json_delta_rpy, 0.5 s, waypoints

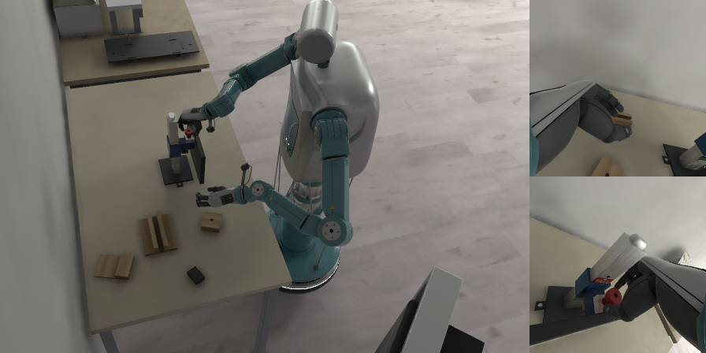R 505 -73 217, 14 -7 -99, 88 -45 16, 23, tips 15 20 124, 15 71 125, 7 44 64. L 448 236 222, 48 -67 -57, -81 -58 0, 30, tips 16 -24 124, 21 -70 125, 4 -69 125. Base. Camera 465 1312 1596, -13 -63 -76, -99 10 9

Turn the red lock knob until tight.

{"right": {"position": {"x": -0.2, "y": -1.4, "z": 0.2}, "rotation": {"roll": -0.2, "pitch": 0.0, "yaw": 34.1}, "grip": 0.25, "thumb": {"thumb_x": 0.1, "thumb_y": -1.0, "thumb_z": 0.0}, "index": {"index_x": 0.0, "index_y": 2.6, "index_z": 0.0}, "middle": {"middle_x": -0.2, "middle_y": -0.5, "middle_z": 10.2}}, "left": {"position": {"x": 0.0, "y": 0.1, "z": 0.0}, "thumb": {"thumb_x": -0.1, "thumb_y": -0.1, "thumb_z": 0.0}, "index": {"index_x": 0.7, "index_y": 0.2, "index_z": 0.0}, "middle": {"middle_x": 0.0, "middle_y": -0.3, "middle_z": -0.1}}, "base": {"forward": -0.1, "left": 0.0, "turn_left": 0.0}}
